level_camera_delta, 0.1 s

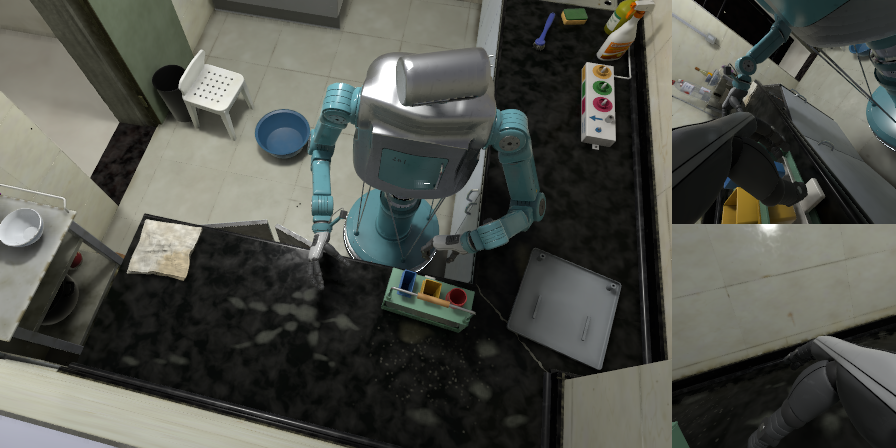R -20 1314 420, 53 47 -71, -70 -23 -67, 96, tips 15 -12 123, 21 106 124, 4 106 125. L 311 1325 481, -8 98 -20, 96 2 -28, 48, tips 15 -15 124, 21 -78 126, 4 -79 125. Base. Camera 1449, -1 91 41, 100 1 0

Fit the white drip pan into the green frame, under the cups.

done
